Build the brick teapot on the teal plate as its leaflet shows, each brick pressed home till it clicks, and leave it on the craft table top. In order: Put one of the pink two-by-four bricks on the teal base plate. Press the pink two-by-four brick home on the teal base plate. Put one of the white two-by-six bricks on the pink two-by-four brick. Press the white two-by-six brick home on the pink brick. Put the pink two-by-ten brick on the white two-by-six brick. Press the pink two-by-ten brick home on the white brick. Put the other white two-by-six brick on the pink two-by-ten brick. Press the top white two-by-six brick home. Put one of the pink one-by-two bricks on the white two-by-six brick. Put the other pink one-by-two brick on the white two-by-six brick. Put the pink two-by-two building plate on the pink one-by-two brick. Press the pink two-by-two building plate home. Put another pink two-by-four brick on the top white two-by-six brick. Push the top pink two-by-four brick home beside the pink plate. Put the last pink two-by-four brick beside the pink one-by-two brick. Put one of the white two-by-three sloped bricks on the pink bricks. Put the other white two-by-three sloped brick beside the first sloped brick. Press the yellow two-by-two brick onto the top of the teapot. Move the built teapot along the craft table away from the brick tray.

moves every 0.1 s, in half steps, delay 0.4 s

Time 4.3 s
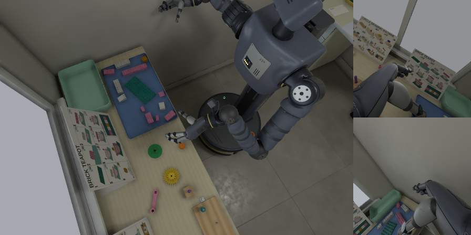C569 R491720486440539430422490562096t515488623i521606624m504606625r487607622l472604602e611735486 L498708322423548542546496589096t515512623i521394624m504394625r487393622l472396602e595745302

hold
R500494500 L500494500
R500480500e500482500 L500480500e498482501
R500464500e500464500 L500464500e500464500
R500456500e500456500 L500456500e500456500
R502456499e500456500 L502456499e500458500
R500462500e501460497 L500462500e504460500
R500478500e500472496 L500476500e506472500
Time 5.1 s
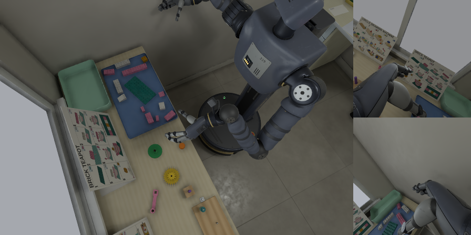C569 R491716486440539430422490562096t515488623i521606624m504606625r487607622l472604602e611734487 L497704322423548542546496589096t515512623i521394624m504394625r487393622l472396602e594744302

L500494500
hold
hold
R500498500
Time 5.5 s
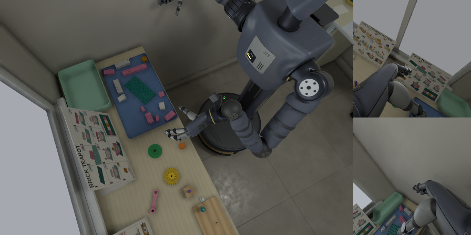C569 R491708486440539430422490562096t515488623i521606624m504606625r487607622l472604602e611724487 L498695322423548542546496589096t515512623i521394624m504394625r487393622l472396602e594734302

hold
B500500502
B500500507
B500500516
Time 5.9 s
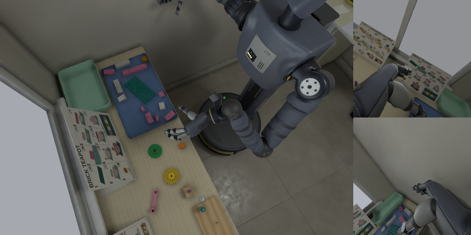C569 R491707486440539430422490562096t515488623i521606624m504606625r487607622l472604602e611723486 L498695322423548542546496589096t515512623i521394624m504394625r487393622l472396602e595733302

B500500525
R499500498 L501500497 B500500534
B500500541
R499498498 B500500548
R499498498 L502500499 B500500555
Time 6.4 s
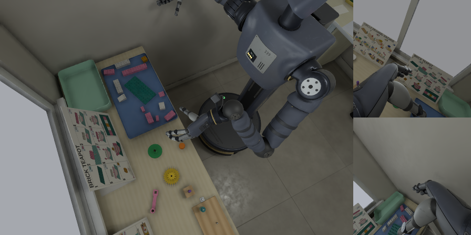C569 R490707484441539429421490561096t515488623i521606624m504606625r487607622l472604602e609723486 L499695321422548541545496589096t515512623i521394624m504394625r487393622l472396602e597733302

B500500562
L501500497 B500500567
B500500571
R501500497 B500500575
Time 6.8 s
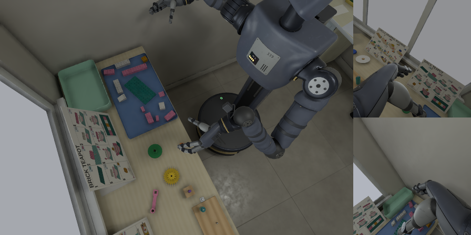C569 R481707470449539423415490552096t515488623i521606624m504606625r487607622l472604602e599723486 L508695309418548532535496594096t515512623i521394624m504394625r487393622l472396602e609733301

L502498499 B500500578
R500500500 B500500580
B500500580
B500500580
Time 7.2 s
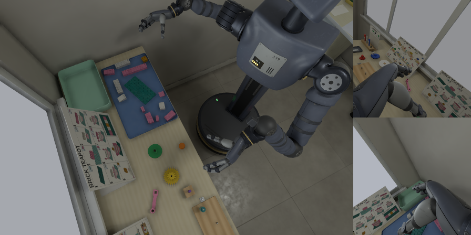C569 R469707439467539414406490531096t515488623i521606624m504606625r487607622l472604602e582723481 L532695288413548513513496599096t515512623i521394624m504394625r487393622l472396602e630733302

B500500580
B500500578
B500500575
B500500571
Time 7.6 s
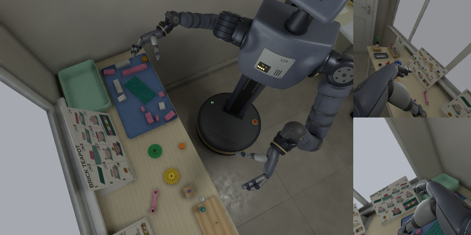C569 R464707408487539409401490511096t515488623i521606624m504606625r487607622l472604602e563723472 L558695273412548495492496600096t515512623i521394624m504394625r487393622l472396602e653733310

B500500567
L498500501 B500500561
B500500554
B500500547
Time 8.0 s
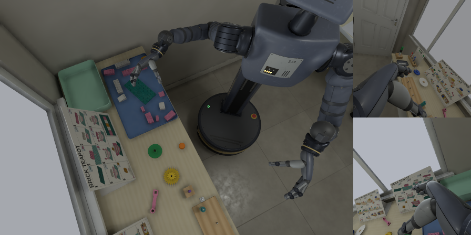C569 R468707368512539409402490484096t515488623i521606624m504606625r487607622l472604602e548723458 L594695264417548471465496594096t515512623i521394624m504394625r487393622l472396602e674733323

R499500503 B500500540
L498500501 B500500533
B500500524
B500500516
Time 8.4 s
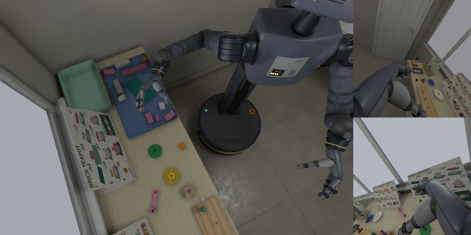C569 R477707341529539412407490465096t515488623i521606624m504606625r487607622l472604602e538723445 L621695263424548456448496585096t515512623i521394624m504394625r487393622l472396602e688733336

R499500503 L498500501
B501500497
B504500487
B508500477
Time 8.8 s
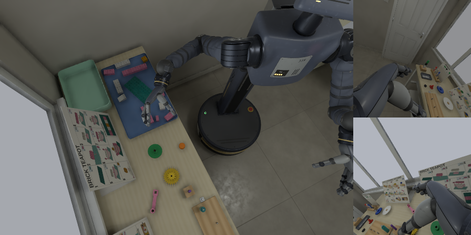C569 R484707328538539416411490456096t515488623i521606624m504606625r487607622l472604602e534723437 L635695265429548448439496579096t515512623i521394624m504394625r487393622l472396602e694733344

R497500499 L497500497 B512500468
B515499459
B518499450
L497500499 B521499444
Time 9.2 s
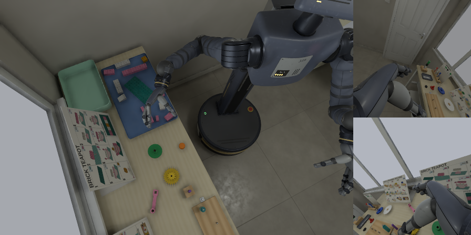C569 R484707328538539416411490456096t515488623i521606624m504606625r487607622l472604602e534723437 L635695265429548448440496580096t515512623i521394624m504394625r487393622l472396602e694733343

R501500502 B523499438
B525498431
B527498426
R498502501 B528498425
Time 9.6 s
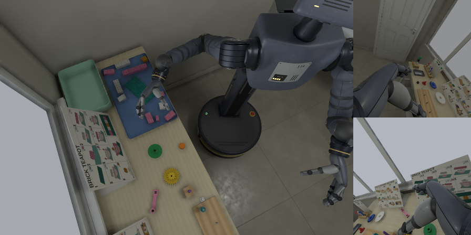C569 R476707338527539412406490467096t515488623i521606624m504606625r487607622l472604602e539723440 L617695256423548457450496586096t515512623i521394624m504394625r487393622l472396602e686733327

B528498423
B529498421
B529498422
L498500501 B528498424
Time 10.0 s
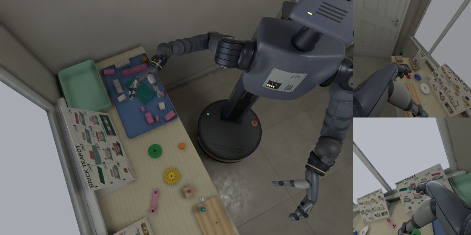C569 R466707357508539408401490488096t515488623i521606624m504606625r487607622l472604602e549723443 L587695247416548474469496595096t515512623i521394624m504394625r487393622l472396602e669733302

B527498426
B526498431
B524498436
B521498443
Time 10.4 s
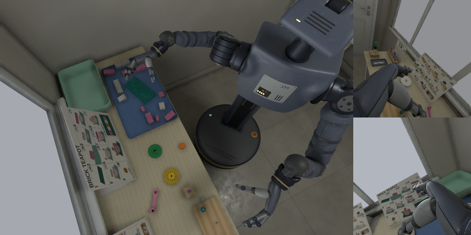C569 R459707380486539409401490511096t515488623i521606624m504606625r487607622l472604602e560723444 L550695244412548495493496600096t515512623i521394624m504394625r487393622l472396602e643733278

B518499451
L504498500 B515499459
B512499466
R500498500 B509499475
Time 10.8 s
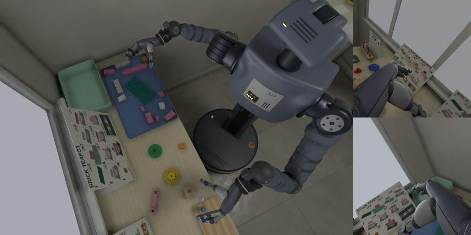C569 R457707402466539414406490533096t515488623i521606624m504606625r487607622l472604602e571723442 L517695250413548514514496599096t515512623i521394624m504394625r487393622l472396602e615733263

L502500499 B506499485
R499500498 L504500499
R501500497
hold
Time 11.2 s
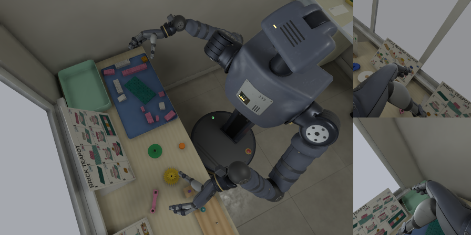C569 R459707416455539420411490545096t515488623i521606624m504606625r487607622l472604602e577723440 L498695257416548526528496596096t515512623i521394624m504394625r487393622l472396602e597733257

hold
hold
B500500500
Rm500498500
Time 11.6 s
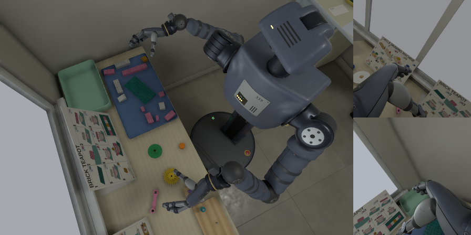C569 R459707418453539421412490547096t515488623i521606624m504606625r487607622l472604602e577723440 L494695258417548528530496595096t515512623i521394624m504394625r487393622l472396602e593733256

Ri498500500m500481499r500489501l500498501
Ri496500500m500456485r500458494l502476507
Ri495500500m502445462r502437467l506446496
Rm502460457r503451448l507440468
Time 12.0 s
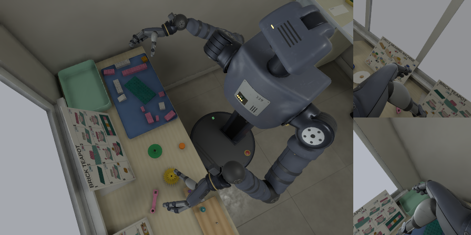C569 R459707418453539421412490547096t515488623i521606624m504606625r487607622l472604602e577723440 L494695258417548528530496595096t515512623i521394624m504394625r487393622l472396602e593733256

Ri498500500m502484470l505463455
Rm501496488l501490465
Rm500499494l500500486
Rt500501500i500499500m500500495r500500495l500501494
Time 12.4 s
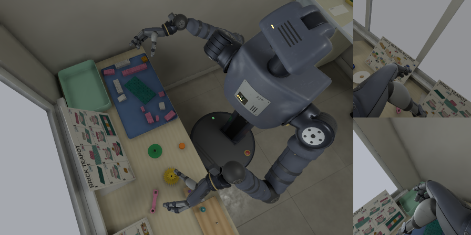C569 R459707418453539421412490547080t515488623i517606624m504560608r488561613l474575609e577723440 L495695258417548528530496595096t515512623i521394624m504394625r487393622l472396602e593733256

R500506494502498499500t500509501i500491501 L500490500
R499516485505494496500t500514501i500488501 L500474500
R496530474509486495500t500515501i500485501 L500448500
R494548462514480492500t500513500i500486500 L500422500
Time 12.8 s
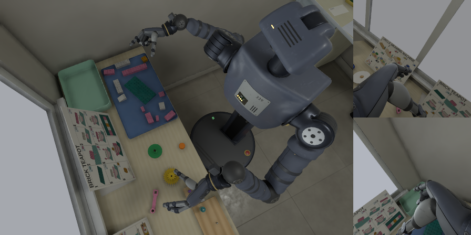C569 R459707418453539421412490547072t515488623i515605624m506543578r490540571l478538563e577723440 L495695258417548528530496595096t515512623i521394624m504394625r487393622l472396602e593733256

R492558452517476489500t500513500i500487500 L498404501
R494562449519474489500t500513500i500488500 L498398501e432424466
R495564446521472492500t500506500i500495500 L500400500e449408451
R496564444521472492500t501517498i501484498m500500497r500500498l500500498 L502406499e457412459
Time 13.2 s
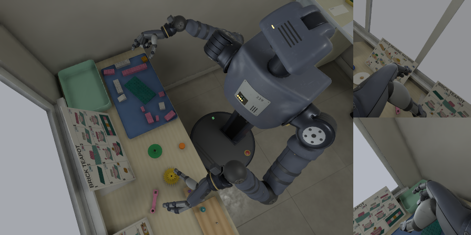C569 R459711415458543420410491542052t515501624i515592625m506544574r490540566l479539560e576723441 L495689258417548528530496595096t515512623i521394624m504394625r487393622l472396602e589730254

R496564444523474493500t500502500i500498500m500499500r500501500l501500500 L502426499e461434481
R494564445523474493500i500499500m500500501 L500450500e477454485
R492564445522474496500t499496501i499505501r500500501l500500501 L500472500e494470485
R494564445522474496500 Le503486490
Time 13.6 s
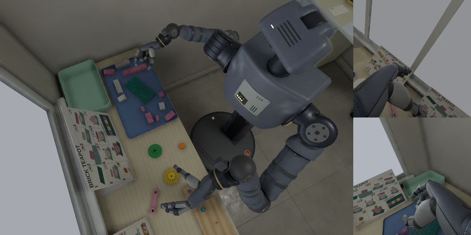C569 R458726404478556420403493522030t515516624i515577625m506544574r490540566l479539560e570722444 L494667258417548528530496595096t515512623i521394624m504394625r487393622l472396602e575714246

R496564444523474498500
R496564444523474500500
R496564444522474500500
R496564444522472502500
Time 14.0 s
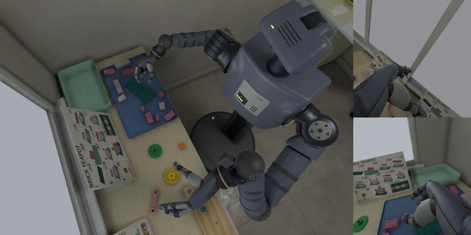C569 R458741391496570429400495501025t515519624i516573625m506544574r490541566l479539560e560723448 L494655258417548528530496595096t515512623i521394624m504394625r487393622l472396602e570702242

R497562446522474502500
R496556450520478503500 L500500500
R498544460516482503500
R500530472510488503500
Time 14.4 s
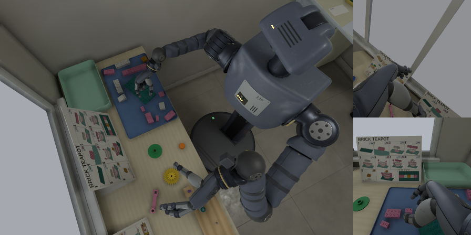C569 R458754381508580440402497482025t515519625i515575626m506544574r490540566l479539560e548724449 L495655258417548528530496595096t515512623i521394624m504394625r487393622l472396602e570702242

R501516487505494502500
R500504496
hold
hold
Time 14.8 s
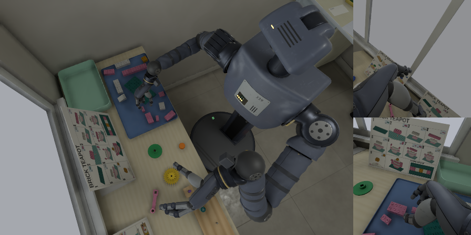C569 R457768369517589457407500463025t515519625i515575626m506544574r490540566l479539560e536727446 L494655258417548528530496595096t515512623i521394624m504394625r487393622l472396602e570702242

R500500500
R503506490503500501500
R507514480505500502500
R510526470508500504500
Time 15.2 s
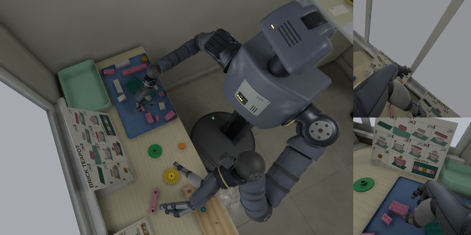C569 R457770367517590460408500460025t515519625i515575626m506544574r490540566l479539560e535727445 L495655258417548528530496595096t515512623i521394624m504394625r487393622l472396602e570702242

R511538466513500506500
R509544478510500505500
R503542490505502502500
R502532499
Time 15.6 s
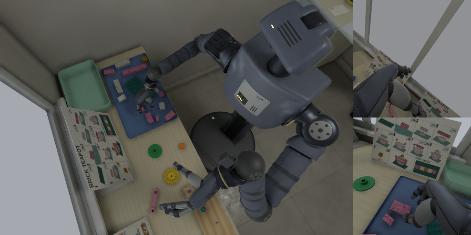C569 R458773365516591462408500460025t515519625i515575626m506544574r490540566l479539560e535729443 L494655258417548528530496595096t515512623i521394624m504394625r487393622l472396602e570702242

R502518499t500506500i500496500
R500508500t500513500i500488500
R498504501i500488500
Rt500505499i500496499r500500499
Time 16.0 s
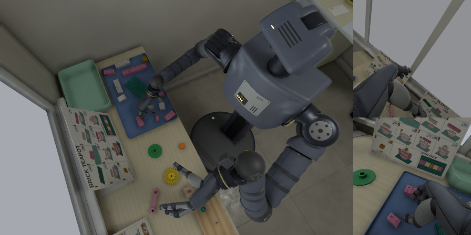C569 R460782360514594468408500461025t515519625i515575626m506544574r490540566l479539560e536734438 L494655258417548528530496595096t515512623i521394624m504394625r487393622l472396602e570702242

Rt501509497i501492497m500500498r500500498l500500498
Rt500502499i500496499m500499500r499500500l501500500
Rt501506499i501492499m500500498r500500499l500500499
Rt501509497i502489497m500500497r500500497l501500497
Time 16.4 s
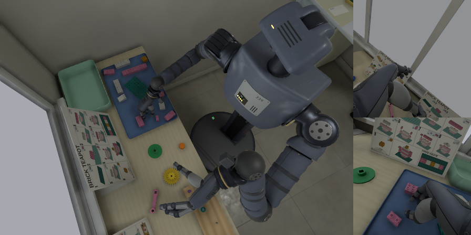C569 R460784361514594468408500461008t515531625i515564626m506544574r490540566l479539560e537734437 L495655258417548528530496595096t515512623i521394624m504394625r487393622l472396602e570702242

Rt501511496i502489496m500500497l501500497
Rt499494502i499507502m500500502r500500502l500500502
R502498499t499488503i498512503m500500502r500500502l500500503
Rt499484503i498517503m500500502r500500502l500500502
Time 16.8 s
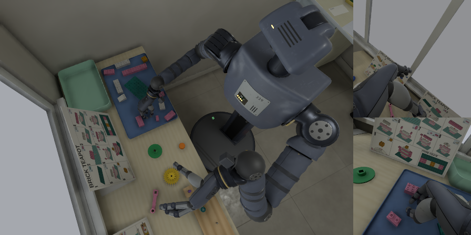C569 R460784361514594468408500461000t516536623i516557624m506544573r490540565l479539559e537734437 L495655258417548528530496595096t515512623i521394624m504394625r487393622l472396602e570702242

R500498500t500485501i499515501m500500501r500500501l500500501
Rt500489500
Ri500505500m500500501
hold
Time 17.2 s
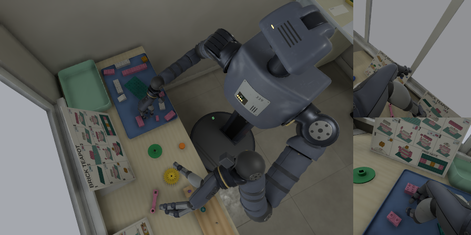C569 R460784361514594468408500461006t515532624i516561625m506544573r490540565l479539559e537734437 L494655258417548528530496595096t515512623i521394624m504394625r487393622l472396602e570702242

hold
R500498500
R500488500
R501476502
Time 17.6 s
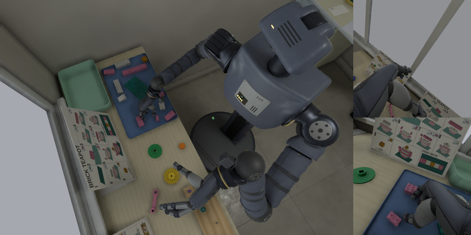C569 R460784361514594468408500461024t515519624i515574625m506543574r490540566l479539560e537734437 L494655258417548528530496595096t515512623i521394624m504394625r487393622l472396602e570702242

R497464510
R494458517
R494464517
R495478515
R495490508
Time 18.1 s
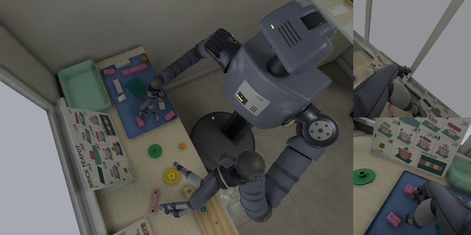C569 R460781361514594468408500461025t515519624i515574625m506543574r490540566l479539560e537734438 L494655258417548528530496595096t515512623i521394624m504394625r487393622l472396602e570702242

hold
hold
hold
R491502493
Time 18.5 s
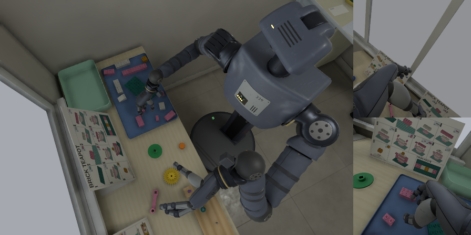C569 R458774364514594468408500461025t515519624i515574625m506543574r490540566l479539560e535730442 L495655258417548528530496595096t515512623i521394624m504394625r487393622l472396602e570702242

R479506484495500498500
R467510476488500496500
R459514471485500493500
R459520471479500491500
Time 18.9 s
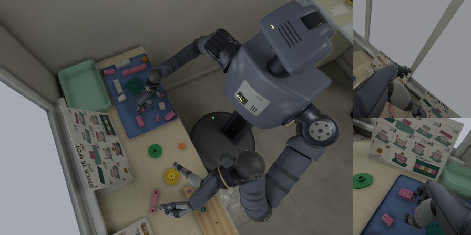C569 R458773364514594468408500461025t515519624i515574625m506543574r490540566l479539560e535730442 L495655258417548528530496595096t515512623i521394624m504394625r487393622l472396602e570702242

R465524475475500490500
R479530484481500494500
R492532495489500498500
R500526500495500498500
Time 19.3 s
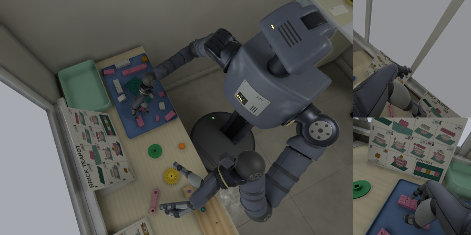C569 R451775359517591461408500461025t515519624i515574625m506543574r490540566l479539560e528732438 L495655258417548528530496595096t515512623i521394624m504394625r487393622l472396602e570702242

R501518502t500505500i500496500
R500510500t500512500i500488500
R500504500t500512500i500488500
Rt500502500i500498499
